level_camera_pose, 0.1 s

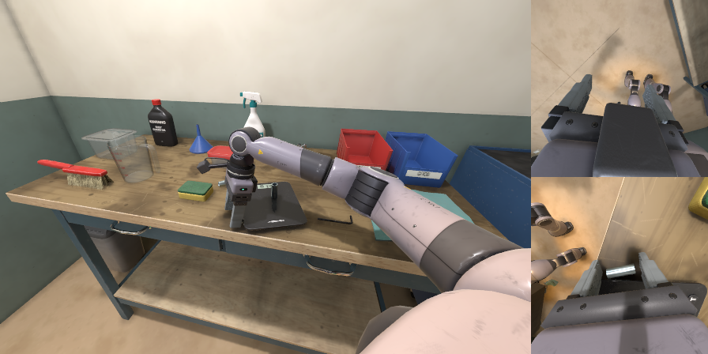R -90 367 440, -21 98 -7, -34 0 94, 66. L -539 229 73, 0 100 0, 85 0 53, 94. Camera 1290, 0 49 87, 100 0 0
R478592360479598493466500594066 L365557268500600500585500553094

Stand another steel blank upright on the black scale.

R478593360479598493466500594026
